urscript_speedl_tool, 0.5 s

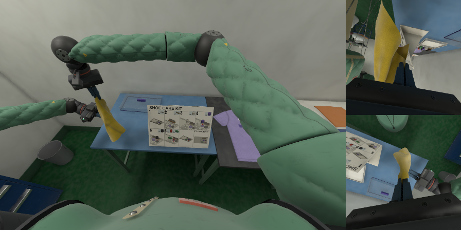R -363 364 435, 0 100 0, -85 0 -52, 2. L -390 536 455, 92 38 -9, 9 0 100, 2. Base. Head 0 48. Camera 773, 0 75 66, 100 -1 0

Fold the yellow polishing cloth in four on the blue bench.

speedl(in_tool([-0.011, -0.028, 0.002, 0.01, 0.00, 0.43]), a=5) # right
rq_move(255) # right
speedl(in_tool([0.005, 0.021, -0.046, 0.00, 0.28, 0.00]), a=5) # left
rq_move(254) # left
set_base([0.000, 0.000, 0.000])
set_head([0.00, 0.00])
